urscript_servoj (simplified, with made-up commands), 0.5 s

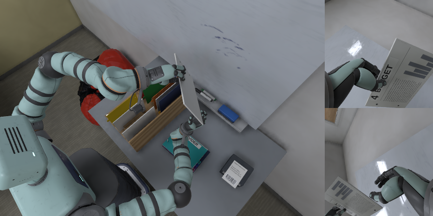R joints 72 41 -86 74 -26 -127 -29, 590 -201 1154, -5 17 98, 86 -49 13, 21, tips 13 23 104, 18 57 105, 3 56 105. L joints 132 30 -76 74 77 -70 77, 565 -135 1372, 64 -13 -76, -65 43 -63, 0, tips 14 -33 104, 20 -44 105, 4 -45 105. Torso joints 252. Base. Camera 308 -381 1872, 26 37 -89, 73 -68 -8
right: servoj([1.2635, 0.7138, -1.5007, 1.2967, -0.4469, -2.2091, -0.5055])
right: rq_move(187)
right: set_thumb([0.013, 0.023, 0.104])
right: set_index([0.018, 0.057, 0.105])
right: set_middle([0.003, 0.056, 0.105])
left: servoj([2.3055, 0.5242, -1.3312, 1.2972, 1.3436, -1.2266, 1.3493])
left: rq_move(255)
left: set_thumb([0.014, -0.033, 0.104])
left: set_index([0.020, -0.044, 0.105])
left: set_middle([0.004, -0.045, 0.105])
set_torso([0.252])
set_base([0.000, 0.000, 0.0000])

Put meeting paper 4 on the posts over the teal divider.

right: servoj([1.4258, 0.6680, -1.5361, 1.0086, -0.5858, -2.1706, -0.4879])
right: set_thumb([0.012, 0.022, 0.104])
left: servoj([2.3068, 0.5252, -1.3307, 1.3004, 1.3437, -1.2284, 1.3524])
left: set_thumb([0.016, -0.052, 0.096])
left: set_index([0.017, -0.033, 0.100])
left: set_middle([0.004, -0.039, 0.102])
set_base([0.000, 0.000, -0.0005])
